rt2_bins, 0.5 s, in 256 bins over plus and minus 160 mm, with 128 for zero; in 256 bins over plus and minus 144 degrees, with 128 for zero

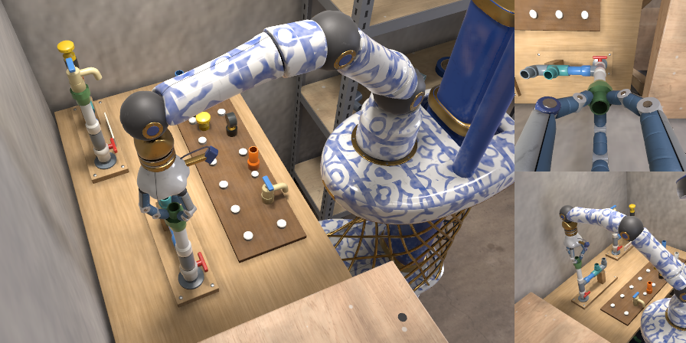R 607 81 298, -4 0 -100, 50 86 -2, 20, tips 0 -19 146, 16 9 146, -15 8 146. Base. Camera 681 648 1091, -25 -58 -78, -91 40 0

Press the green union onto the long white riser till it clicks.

0 128 128 125 128 128 128 203 128 115 132 142 136 133 114 136 133 128 128 128
